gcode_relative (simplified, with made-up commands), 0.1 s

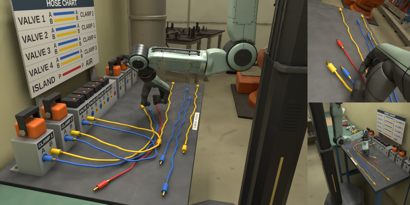R 360 -67 43, 19 -3 -98, -63 -77 -10, 9, tips 22 37 129, 24 76 131, 8 52 90, -14 49 80. Base. Camera 154 866 462, 19 -90 -39, -98 -21 0

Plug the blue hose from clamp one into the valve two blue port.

G91 G1 X-1.3 Y-1.2 Z-0.6 A0.0 B0.0 C0.0 S8.7
